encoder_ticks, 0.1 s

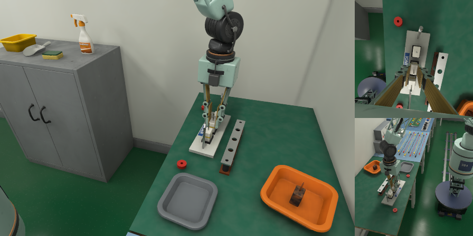R joints 46 49 98 0 33 -40, 589 -586 64, 0 0 -100, -11 -99 0, 23. Torso joints 148. Base. Camera -114 -667 543, 79 25 -56, 30 -95 0
2576,2601,3168,2051,2425,1589,23,148,0,0,2048

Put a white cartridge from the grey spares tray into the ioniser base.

2576,2605,3168,2051,2419,1589,0,148,0,0,2048
